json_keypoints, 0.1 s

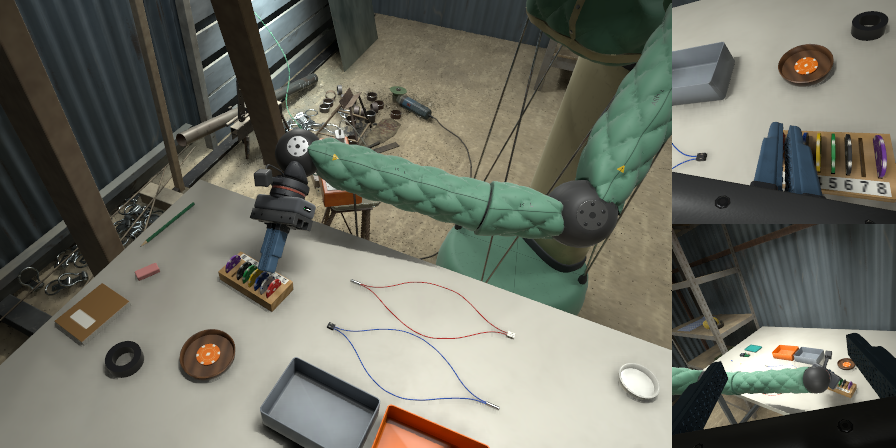R 725 -153 498, 25 96 -7, 97 -25 -1, 110. L 954 278 77, 53 63 -57, 50 -77 -39, 5. Camera 1058 829 735, -27 -65 -71, -93 38 1
{"right": {"points": [694.2, -268.5, 506.8, 661.7, -136.2, 499.0, 787.4, -169.3, 497.8]}, "left": {"points": [890.7, 201.8, 144.7, 960.2, 268.3, 71.9, 947.8, 287.2, 81.5]}}

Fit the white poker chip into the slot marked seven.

{"right": {"points": [694.3, -268.6, 506.9, 661.8, -136.3, 498.9, 787.5, -169.3, 497.8]}, "left": {"points": [892.4, 199.4, 140.4, 962.1, 265.8, 67.5, 948.4, 286.7, 78.5]}}
